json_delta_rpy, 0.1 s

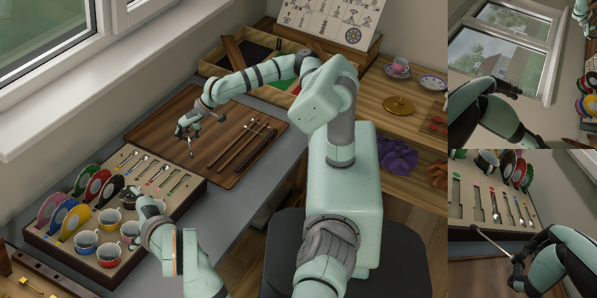R 487 -385 96, -2 0 -100, 94 33 -2, 4, tips 15 26 90, 15 49 92, 6 37 53. L 471 310 451, 59 -26 -77, -30 81 -50, 81, tips 13 10 103, 18 -89 104, 3 -90 105. Camera 241 1026 1259, 7 -77 -64, -99 -15 7

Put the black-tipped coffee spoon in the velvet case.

{"right": {"position": {"x": 13.1, "y": 10.6, "z": 1.2}, "rotation": {"roll": 0.0, "pitch": -0.4, "yaw": -6.4}, "grip": 0.00}}
